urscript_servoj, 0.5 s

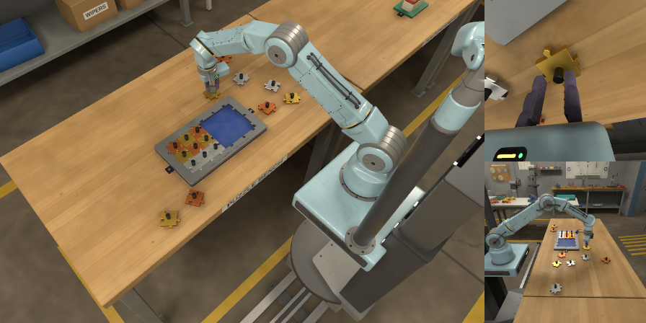R joints -13 53 -1 70 -18 67 11, 684 139 38, 0 -1 -100, 28 96 -1, 26. Torso joints 502. Base. Camera -117 735 1060, 39 -38 -84, -68 -73 1
servoj([-0.2267, 0.9293, -0.0104, 1.2217, -0.3175, 1.1687, 0.1863])
rq_move(162)
set_torso([0.502])
set_base([0.000, 0.000, 0.0000])

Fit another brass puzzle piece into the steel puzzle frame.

servoj([-0.2221, 0.9377, -0.0103, 1.2359, -0.3077, 1.1409, 0.1964])
rq_move(251)
